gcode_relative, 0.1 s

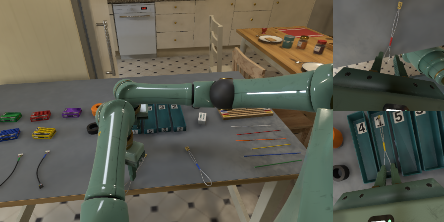R 663 -240 35, 27 -33 -90, -78 -63 0, 14. L 518 -38 47, 0 -1 -100, -97 -23 0, 30. Camera 191 228 556, 46 -67 -58, -83 -56 -2

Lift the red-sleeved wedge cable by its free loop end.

T1 G91 G1 X-0.3 Y0.2 Z8.0
T2 G91 G1 X0.2 Y-0.6 Z-7.8
